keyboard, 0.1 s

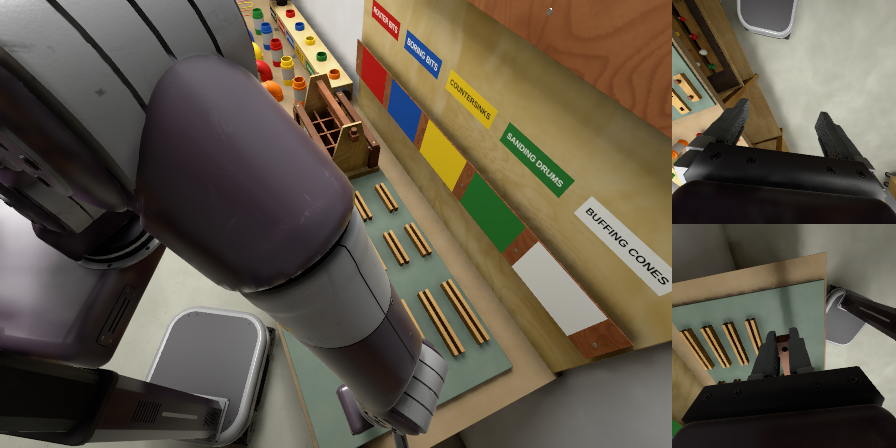R 53 511 38, 0 100 1, -92 0 -40, 17. L -613 378 594, 0 100 0, -99 0 13, 94. Base. Camera 679, 0 83 55, 100 0 0

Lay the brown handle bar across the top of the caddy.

R> a4 w8 x10
